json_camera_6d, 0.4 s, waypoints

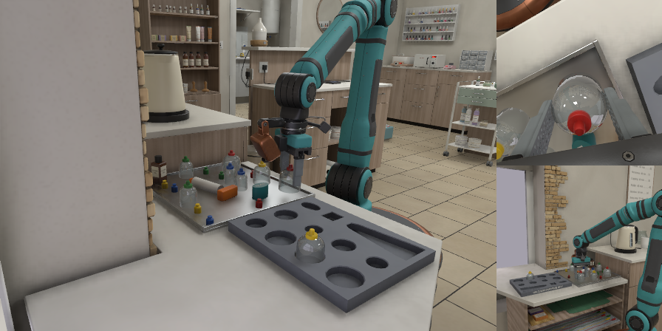R 110 31 982, -2 95 30, 40 28 -87, 57. Camera 1096, 2 -95 -30
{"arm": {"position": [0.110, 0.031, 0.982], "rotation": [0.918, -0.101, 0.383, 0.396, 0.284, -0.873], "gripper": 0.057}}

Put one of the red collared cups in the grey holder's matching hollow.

{"arm": {"position": [0.130, -0.005, 0.820], "rotation": [0.918, -0.102, 0.383, 0.396, 0.283, -0.874], "gripper": 0.047}}
